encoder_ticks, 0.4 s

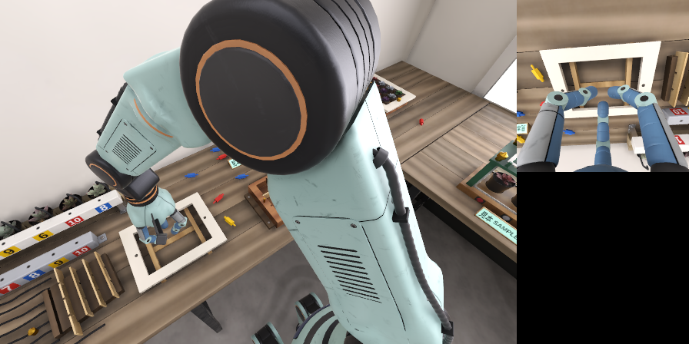R joints -29 19 108 -5 46 -26, 380 226 105, -3 1 -100, 52 86 -1, 19, tips 0 -18 146, 15 9 146, -14 9 146. Torso joints 236. Base. Camera 39 170 657, 53 -33 -78, -52 -85 0
1713,2265,3273,1991,2573,1750,19,0,-18,146,15,9,146,-14,9,146,236,0,0,2048

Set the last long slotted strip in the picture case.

1578,2374,3099,1971,2646,1680,19,0,-19,146,14,9,146,-15,9,146,236,0,0,2048
